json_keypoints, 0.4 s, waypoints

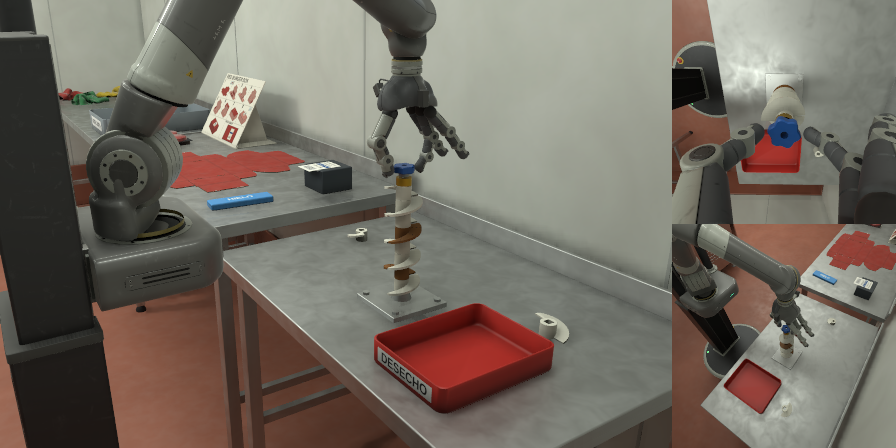R 589 29 310, 0 0 -100, 100 -3 0, 53, tips 0 -39 176, 30 118 163, 0 37 178, -30 124 157. Camera -141 -956 610, 47 82 -33, 86 -50 -1
{"arm": {"points": [588.9, 28.7, 430.3, 552.2, 29.9, 310.4, 625.0, 27.4, 310.2], "thumb": [0.0, -38.9, 175.8], "index": [30.3, 118.3, 162.6], "middle": [0.0, 37.3, 178.2], "ring": [-30.3, 124.4, 156.9]}}

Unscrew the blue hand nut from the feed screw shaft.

{"arm": {"points": [589.3, 28.4, 429.8, 565.0, 56.4, 309.9, 612.7, 0.6, 309.7], "thumb": [0.0, -39.1, 175.8], "index": [30.3, 124.4, 156.4], "middle": [0.0, 37.5, 178.2], "ring": [-30.3, 124.5, 156.8]}}
